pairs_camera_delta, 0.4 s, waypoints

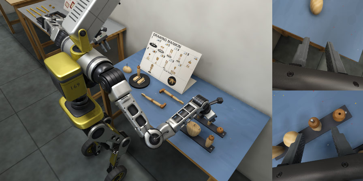R 408 143 1053, 51 41 76, 43 65 -63, 52. L -223 -317 1458, 50 79 36, -56 61 -57, 31. Base. Camera 979, -1 -70 -72

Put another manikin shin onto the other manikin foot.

R: position x=+29 y=+24 z=+51 rotation rx=-0.1 ry=+0.0 rz=+0.0 | L: position x=+0 y=+0 z=+0 | base forward=+0 left=+0 turn_left=+0.0
